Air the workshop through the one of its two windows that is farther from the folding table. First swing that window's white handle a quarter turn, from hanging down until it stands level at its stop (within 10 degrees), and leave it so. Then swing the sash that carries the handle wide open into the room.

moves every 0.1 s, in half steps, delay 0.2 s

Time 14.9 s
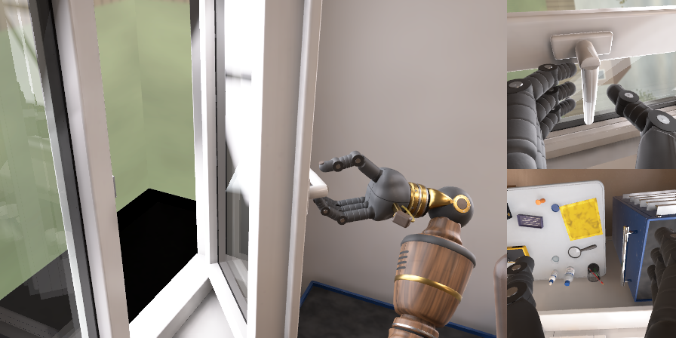C527 R691658343500600500409500542126t500425645i523574647m500574647r477574647e676565266 L535611452402480496519403513034t500527645i523475647m500475646r477475647e557673395

L477486397486504467500
L447482407487506469500
L420482430489510474500
L400486454494518481500
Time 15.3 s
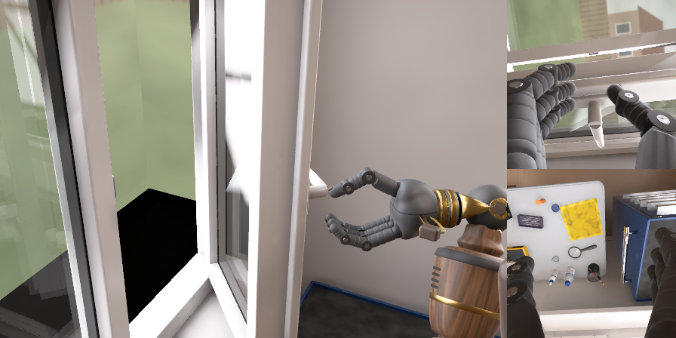C527 R692658343500600500409500542126t500425645i523574647m500574647r477574647e676565266 L535609430400504500496403522034t500527645i523475647m500475646r477475647e569676385

L389488474500526485500
L387490490503530488500
L386490503506532493500
L392490516509536501500
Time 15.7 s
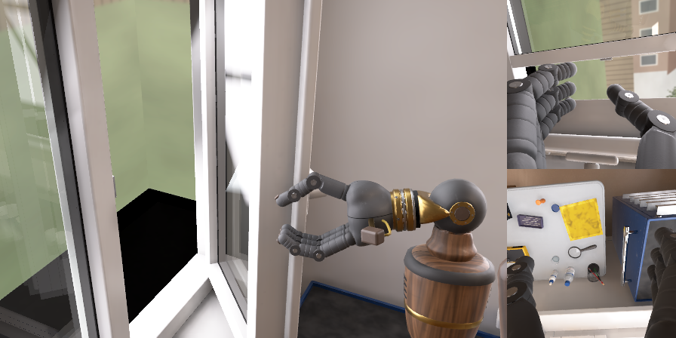C527 R691658343500600500409500542126t500425645i523574647m500574647r477574647e676565266 L514607421403519515486405527034t500527645i523475647m500475646r477475647e566678386

L413488531511540504500
L443488540508542503500
L491490539502542499500
L537494534497542497500
